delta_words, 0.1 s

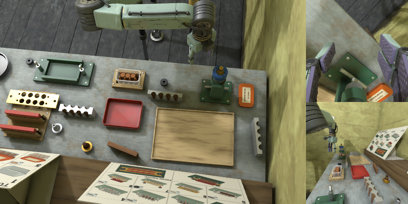R 92 1026 626, 1 100 6, 82 -4 57, 65. Camera 1130, -7 92 40, 100 8 0

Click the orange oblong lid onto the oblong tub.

R right 54 down 3 away 5 tipnear 1 cw 11 tipleft 1
